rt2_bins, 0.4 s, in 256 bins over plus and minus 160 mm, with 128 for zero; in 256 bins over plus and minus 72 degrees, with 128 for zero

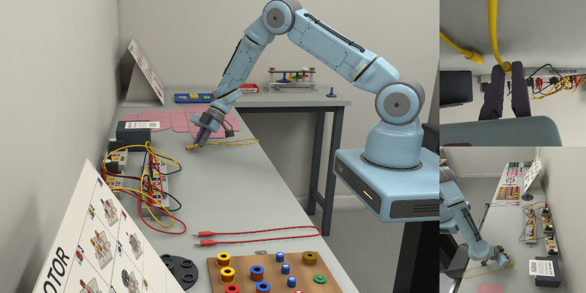R 572 -289 34, 50 36 -79, -63 78 -4, 10. Base. Camera 711 1104 511, -14 -93 -33, -99 14 2

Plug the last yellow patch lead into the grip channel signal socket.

0 140 148 182 89 107 162 253 128 128 128
